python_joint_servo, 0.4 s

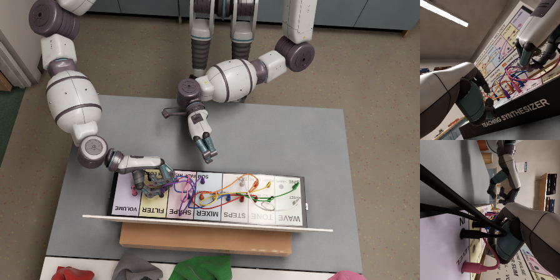R joints 52 46 -56 80 130 -49 -146, 735 -154 91, 65 51 -56, -53 84 16, 0, tips 24 45 133, 28 71 135, 9 56 79. L joints 27 11 -60 99 -72 -85 78, 623 -18 98, 72 39 -57, -54 -18 -82, 7, tips 24 -39 133, 26 -78 135, 9 -55 92. Torso joints 551. Base. Camera 1067 -18 1194, -43 0 -90, -6 100 3
right.servo_j([0.906, 0.797, -0.985, 1.404, 2.275, -0.857, -2.544])
right.gripper.move(0.000)
right.move_thumb(0.024, 0.045, 0.133)
right.move_index(0.028, 0.071, 0.135)
right.move_middle(0.009, 0.056, 0.079)
left.servo_j([0.463, 0.195, -1.040, 1.725, -1.265, -1.491, 1.368])
left.gripper.move(0.007)
left.move_thumb(0.024, -0.039, 0.133)
left.move_index(0.026, -0.078, 0.135)
left.move_middle(0.009, -0.055, 0.092)
torso.move(0.551)
base.move(0.000, 0.000, 0.000)

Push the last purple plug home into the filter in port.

right.servo_j([0.912, 0.789, -0.976, 1.378, 2.279, -0.877, -2.552])
right.move_thumb(0.026, 0.055, 0.128)
right.move_index(0.029, 0.062, 0.131)
left.gripper.move(0.006)
